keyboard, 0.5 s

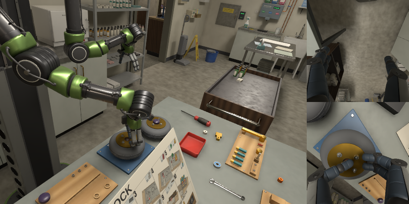R -23 566 629, 2 100 -1, 42 -2 -91, 18, tips 0 -18 130, 12 17 131, -12 16 130. L -110 454 1229, 9 99 10, -79 1 61, 126, tips 0 75 145, 12 -74 147, -12 -74 147. Base. Camera 648, 6 50 86, 99 -12 0

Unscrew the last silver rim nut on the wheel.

R> f7 w6 e49 x1
